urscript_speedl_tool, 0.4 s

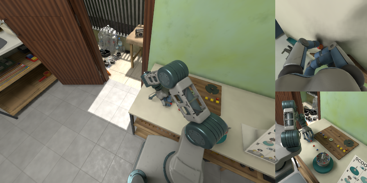R 251 724 387, 60 73 -33, 48 0 88, 13, tips 0 -20 157, -15 0 130, 0 12 157, 23 0 97. Base. Camera 1543, 0 83 56, 100 0 0

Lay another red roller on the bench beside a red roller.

speedl(in_tool([0.000, 0.000, 0.000, 0.00, 0.00, 0.00]), a=5)
rq_move(200)
set_thumb([0.000, -0.040, 0.001])
set_index([0.000, 0.000, 0.000])
set_middle([0.000, 0.040, 0.006])
set_ring([0.000, 0.000, 0.000])
set_base([0.000, 0.000, 0.000])
